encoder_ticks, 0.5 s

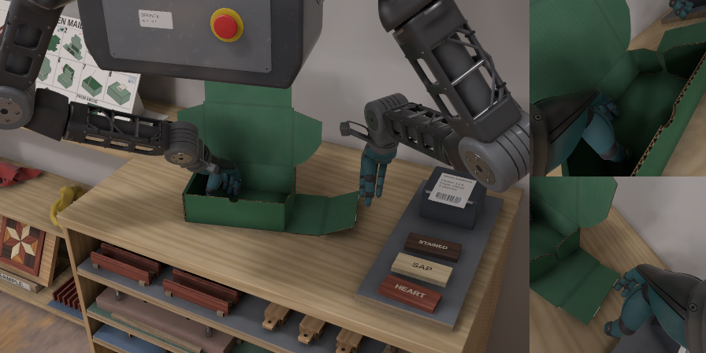R joints -16 41 -29 113 19 -61 32, 300 -224 76, -34 0 -94, 93 16 -34, 62, tips 15 10 124, 23 90 125, 4 84 125, -13 84 121. L joints -6 36 -58 102 -19 -42 59, 293 108 17, 0 0 -100, -94 34 0, 62, tips 15 -7 124, 21 -85 125, 4 -83 124, -12 -87 122. Torso joints 717. Base. Camera -904 -357 897, 81 24 -54, 28 -96 -2
1867,2518,1716,3335,2267,1356,2407,62,15,10,124,23,90,125,4,84,125,-13,84,121,1980,2462,1392,3204,1828,1568,2716,62,15,-7,124,21,-85,125,4,-83,124,-12,-87,122,717,0,0,2048

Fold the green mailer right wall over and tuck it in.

1835,2549,1704,3227,2363,1620,2303,73,15,3,124,21,91,125,4,91,125,-13,91,121,1977,2453,1390,3180,1818,1576,2722,62,15,-10,125,21,-86,125,4,-85,125,-12,-87,122,716,0,0,2048
